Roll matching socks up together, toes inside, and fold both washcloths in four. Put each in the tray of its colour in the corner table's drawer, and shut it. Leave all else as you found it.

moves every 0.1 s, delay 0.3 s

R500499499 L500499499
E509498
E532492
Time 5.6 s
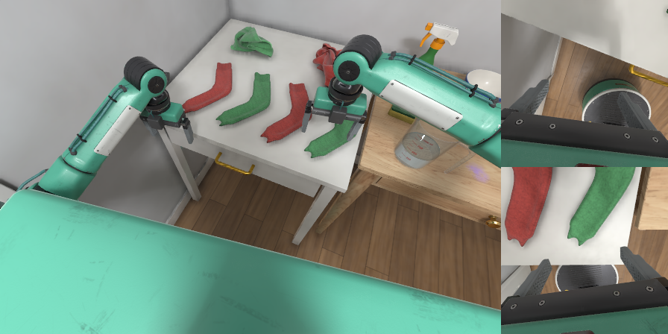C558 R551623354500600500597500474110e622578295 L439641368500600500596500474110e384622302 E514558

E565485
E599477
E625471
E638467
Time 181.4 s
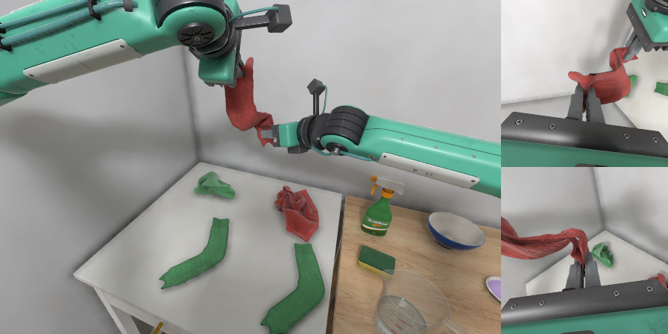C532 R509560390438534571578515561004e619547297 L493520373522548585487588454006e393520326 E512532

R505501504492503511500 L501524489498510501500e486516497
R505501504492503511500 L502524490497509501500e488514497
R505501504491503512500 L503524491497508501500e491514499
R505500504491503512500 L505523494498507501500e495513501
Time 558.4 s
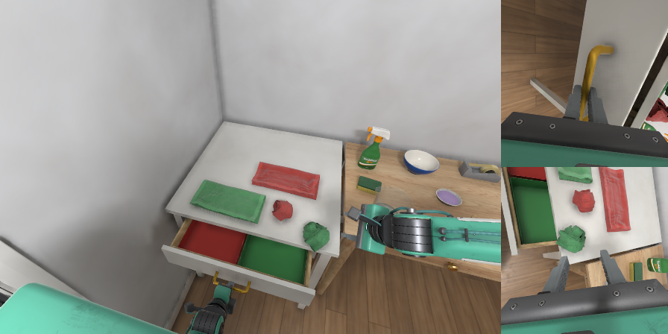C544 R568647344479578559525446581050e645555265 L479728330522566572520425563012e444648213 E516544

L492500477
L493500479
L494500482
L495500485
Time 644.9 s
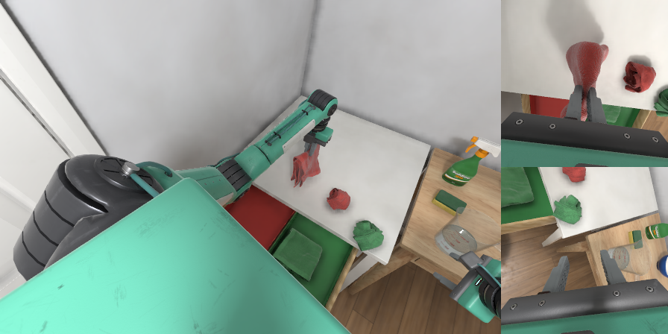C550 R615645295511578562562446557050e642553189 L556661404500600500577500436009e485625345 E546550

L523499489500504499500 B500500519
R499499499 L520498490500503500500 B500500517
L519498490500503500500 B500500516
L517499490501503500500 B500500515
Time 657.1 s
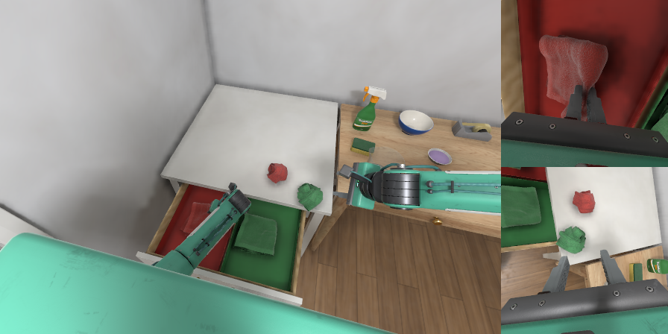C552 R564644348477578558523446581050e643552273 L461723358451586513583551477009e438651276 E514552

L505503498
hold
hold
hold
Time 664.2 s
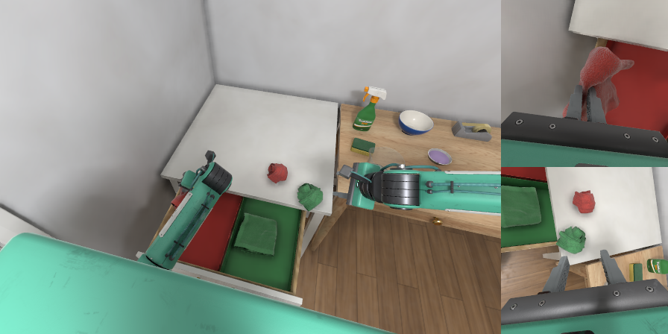C552 R564644348477578558523446581050e644553273 L442673363442575530577563490009e425652270 E514552

hold
hold
hold
hold
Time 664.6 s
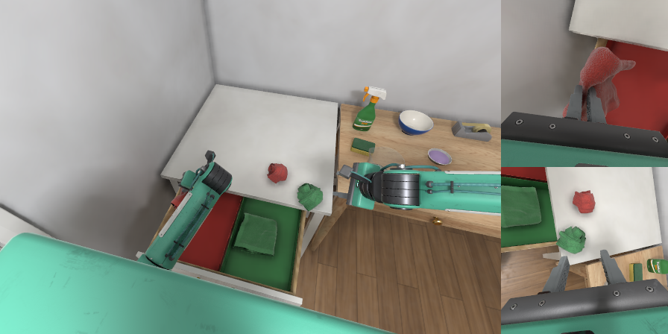C552 R564644348477578558523446581050e644553273 L442673363442575530577563490009e425652270 E514552

hold
hold
hold
hold
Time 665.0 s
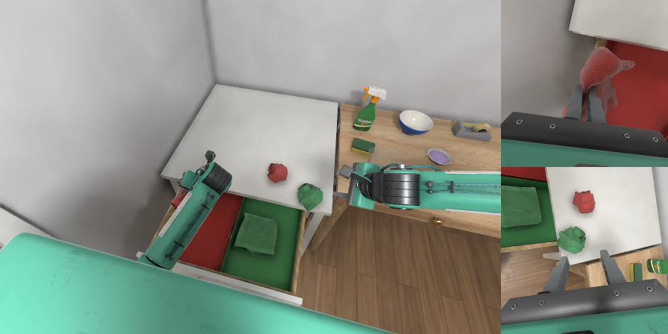C552 R564644348477578558523446581050e643553273 L442673363442575530577563490009e425652270 E514552

hold
hold
hold
hold
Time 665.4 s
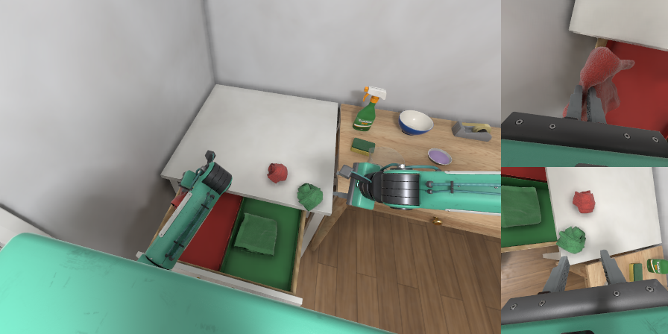C552 R564644348477578558523446581050e643553273 L442673363442575530577563490009e425652270 E514552

L496499500
L491499502
L486499503500500501500
L482499504500499502500
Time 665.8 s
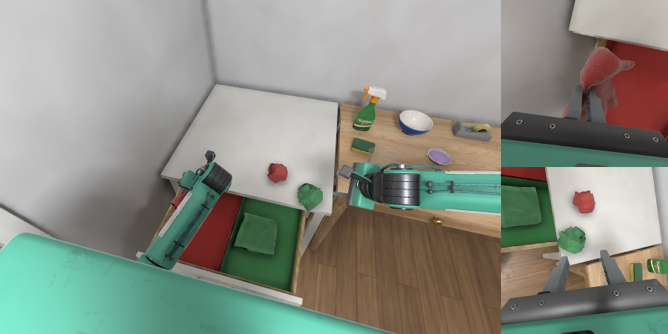C552 R564644348477578558523446581050e643553273 L442673363442575530577563490009e425652270 E514552

L477500505500499502500
L473500506500499502500
L471499506501500503500
L473499506501500503500
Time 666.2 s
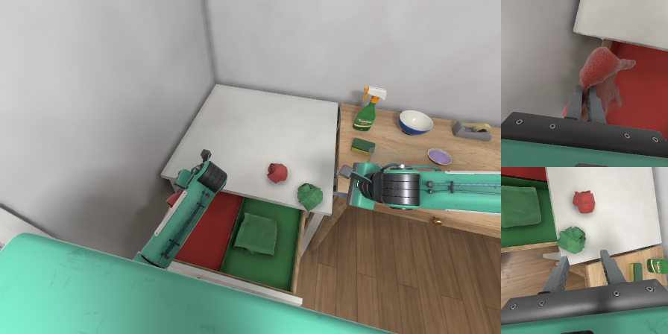C552 R564644348477578558523446581050e644553273 L437673364440575530576564490009e423651270 E514552

L483499504
L494499501
hold
hold
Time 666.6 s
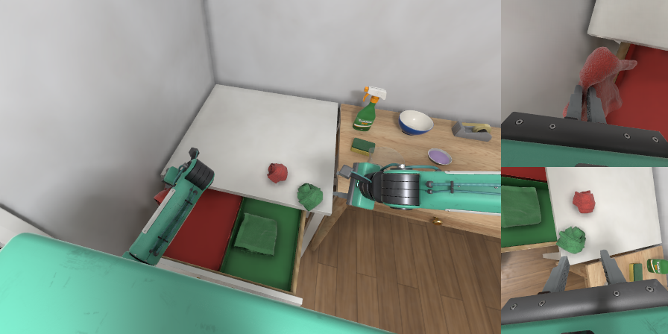C552 R564644348477578558523446581050e644553273 L426673367437572530573567491009e416650271 E514552

hold
hold
L500500499
hold
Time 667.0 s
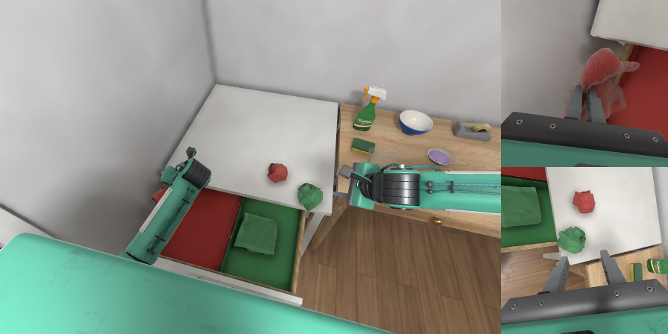C552 R564644348477578558523446581050e644553273 L424673368437572530573568491009e415650271 E514552

L501499499
hold
hold
L499499499
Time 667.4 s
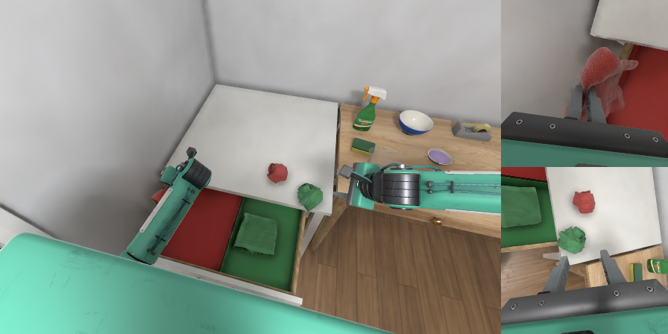C552 R564644348477578558523446581050e644553273 L425673368437572530573568491009e416650271 E514552

L495499500500500501500
L485499503500499502500
L476499505499499503500
L472499506499499503500
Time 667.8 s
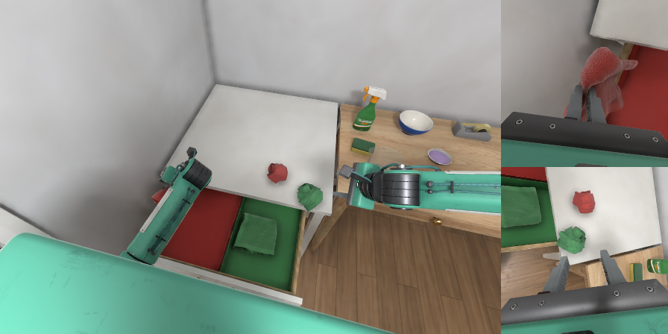C552 R564644348477578558523446581050e644553273 L425673368437572530573568491009e416650271 E514552

L472500507500500503500
L474504506500500503500
L479509504499500503500
L488518502498500502500
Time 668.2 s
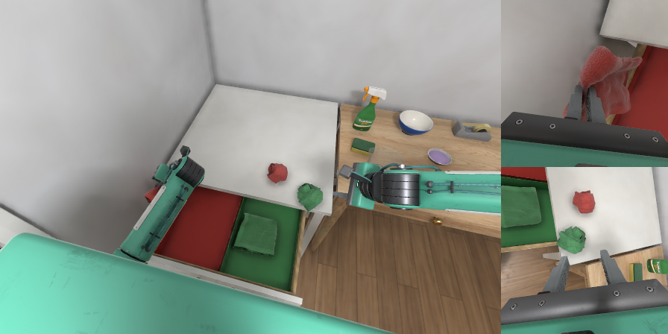C552 R564644348477578558523446581050e644553273 L417673370434570529571570491009e412649272 E514552

L496524500497500501500
L500527499497500500500
L501526499497500500500
L501523499497500500500
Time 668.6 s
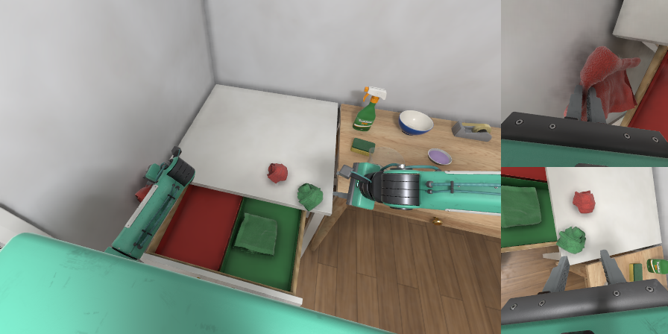C552 R564644348477578558523446581050e644553273 L408677373432568527568573490009e408647273 E514552

L500518499
L500513499498501500500
L500508499
L500503500
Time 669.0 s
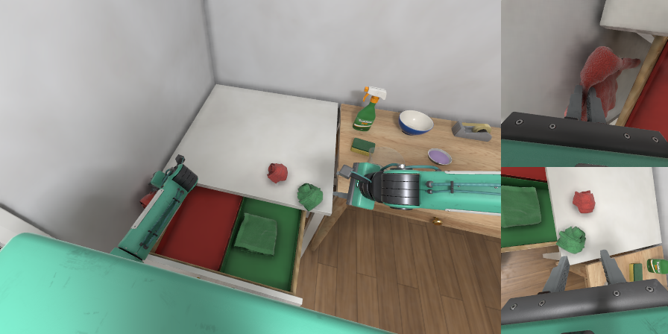C552 R564644348477578558523446581050e644553273 L408689373431569524568572486009e411648273 E514552

L500500500
L500499499
hold
hold
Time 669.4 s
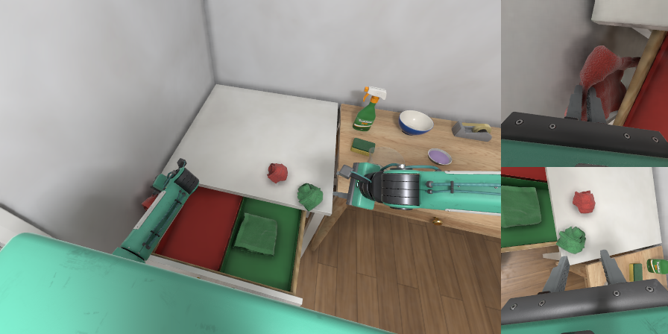C552 R564644348477578558523446581050e644553273 L408693373432569523568572485009e412648273 E514552

hold
hold
hold
hold
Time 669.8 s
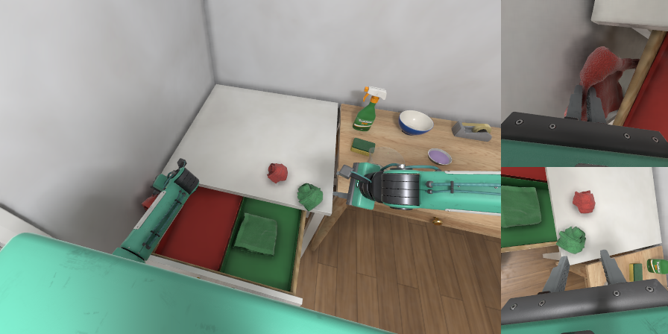C552 R564644348477578558523446581050e644553273 L408693373432569523568572485009e412648273 E514552

hold
hold
hold
hold
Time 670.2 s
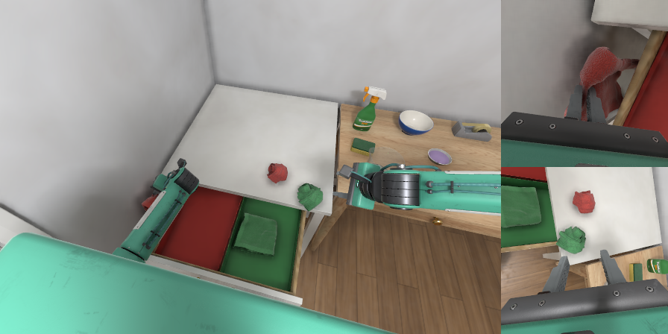C552 R564644348477578558523446581050e644553273 L408693373432569523568572485009e412648273 E514552

hold
hold
hold
hold
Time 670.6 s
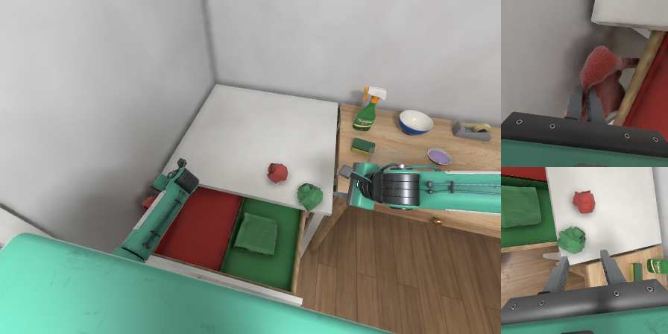C552 R564644348477578558523446581050e644553273 L408693373432569523568572485009e412648273 E514552

hold
hold
hold
hold
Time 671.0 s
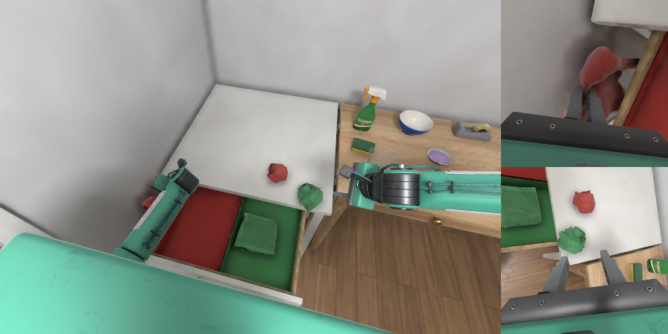C552 R564644348477578558523446581050e644553273 L408693373432569523568572485009e412648273 E514552

hold
hold
hold
hold
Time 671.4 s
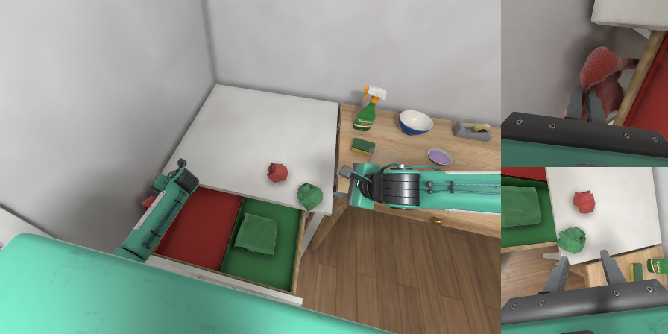C552 R564644348477578558523446581050e644553273 L408693373432569523568572485009e412648273 E514552

hold
hold
hold
hold
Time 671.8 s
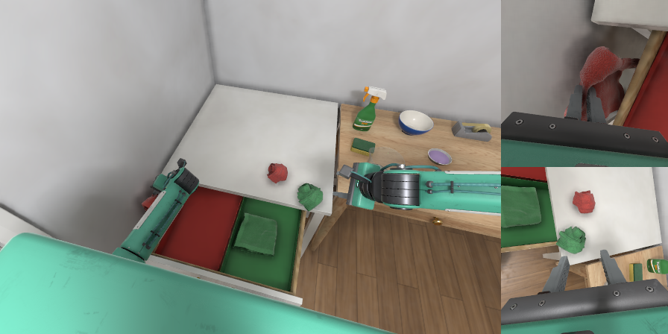C552 R564644348477578558523446581050e644553273 L408693373432569523568572485009e412648273 E514552

hold
hold
L505501498499500500500
L512503496498500500500
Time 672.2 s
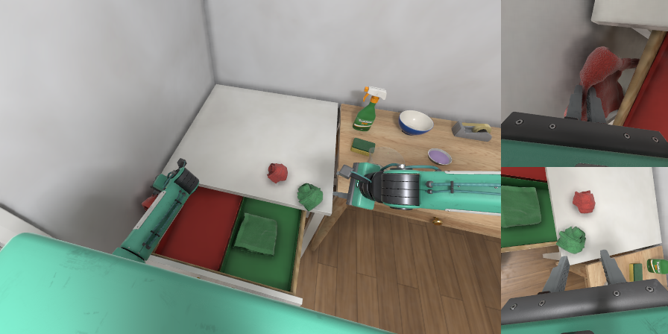C552 R564644348477578558523446581050e644553273 L408693373432569523568572485009e412648273 E514552

L520506494497500499500
L525508493496500499500
L527510493497500498500
L527512492497500498500
L525513492498500497500
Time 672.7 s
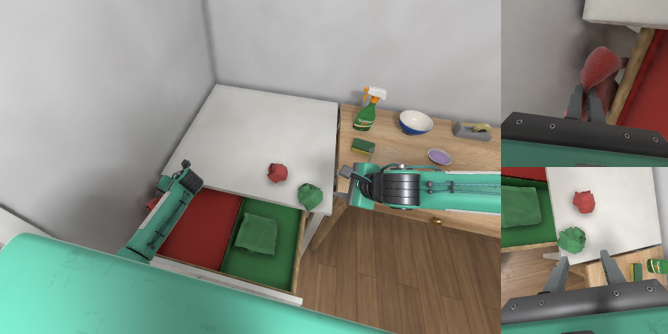C552 R564644348477578558523446581050e644553273 L413695371432570521568571483009e415649274 E514552

L525515492499501496500
L525516493499501496500
L524517493499500496500
L523519494499500495500
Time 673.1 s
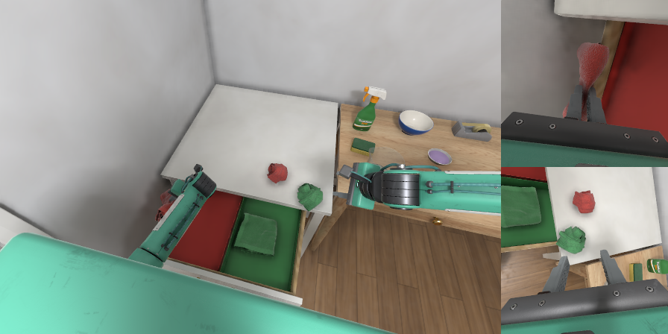C552 R564644348477578558523446581050e644553273 L424700368434573518570568480009e422650274 E514552

L522520494498500495500
L520521493498500495500
L519522494499500495500
L519523494499500495500
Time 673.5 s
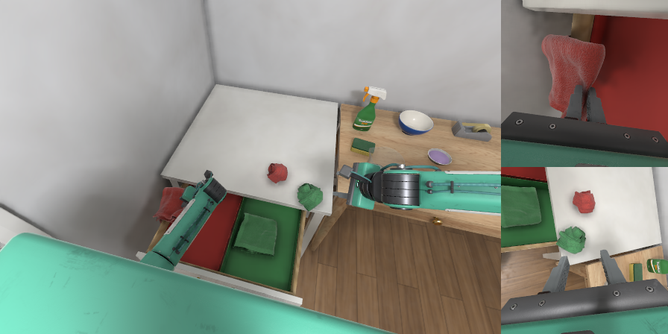C552 R564644348477578558523446581050e643553273 L434708365439577517574564479009e428651273 E514552

L519523494499500495500
L518523494499500495500
L519522494499500496500
L522516494500501497500
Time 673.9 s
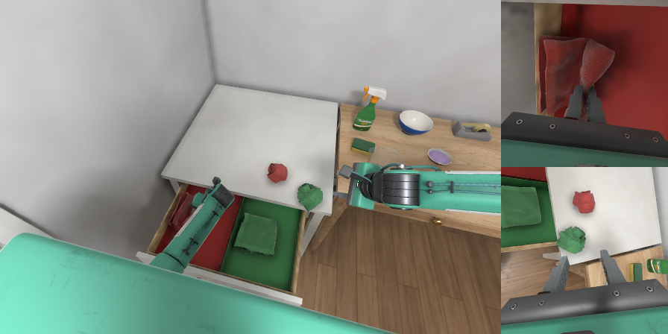C552 R564644348477578558523446581050e643553273 L442718363444581515578558478009e434652273 E514552

L526510493500501498500
L527505492e514499504
L527503492
L521502493500500499500
